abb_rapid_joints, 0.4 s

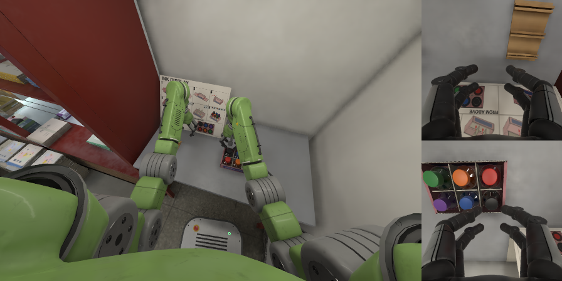R joints -20 -1 65 50 117 151 54, 515 -42 101, 0 0 -100, 13 99 0, 31, tips 18 -24 146, 18 24 146, -18 23 146, -18 -23 146. L joints 1 4 69 38 122 144 24, 563 205 112, 0 0 -100, 13 99 0, 47, tips 19 32 147, 18 -32 147, -18 -32 147, -18 32 147. Torso joints 684. Base. Camera 105 10 719, 56 7 -82, 13 -99 0
T_ROB_R: MoveAbsJ [-19.9,-0.5,64.5,50.3,117.1,151.1,54.5], vmax, fine, tool0;
T_ROB_R: g_MoveTo 31.2;
T_ROB_R: Set_thumb [18.2,-23.6,146.3];
T_ROB_R: Set_index [18.4,23.7,146.4];
T_ROB_R: Set_middle [-18.4,22.8,146.4];
T_ROB_R: Set_ring [-18.4,-22.8,146.2];
T_ROB_L: MoveAbsJ [0.7,4.2,69.2,37.7,122.4,144.4,24.3], vmax, fine, tool0;
T_ROB_L: g_MoveTo 47.4;
T_ROB_L: Set_thumb [18.6,31.6,146.7];
T_ROB_L: Set_index [18.4,-31.8,146.8];
T_ROB_L: Set_middle [-18.4,-32.1,146.5];
T_ROB_L: Set_ring [-18.4,32.1,146.6];
Set_torso [684.0];
Set_base [0.0,0.0,0.0];

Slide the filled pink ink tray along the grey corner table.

T_ROB_R: MoveAbsJ [-19.4,-4.9,70.1,48.6,118.1,150.0,40.3], vmax, fine, tool0;
T_ROB_R: g_MoveTo 38.6;
T_ROB_R: Set_thumb [18.2,-29.6,146.3];
T_ROB_R: Set_index [18.4,29.7,146.4];
T_ROB_R: Set_middle [-18.4,29.9,146.4];
T_ROB_R: Set_ring [-18.4,-29.8,146.2];
T_ROB_L: MoveAbsJ [0.7,4.0,69.4,37.8,122.4,144.4,24.3], vmax, fine, tool0;
T_ROB_L: Set_thumb [18.6,31.7,146.7];
T_ROB_L: Set_index [18.4,-31.9,146.8];
T_ROB_L: Set_middle [-18.4,-32.2,146.5];
T_ROB_L: Set_ring [-18.4,32.5,146.5];
Set_base [0.0,-0.1,0.0];
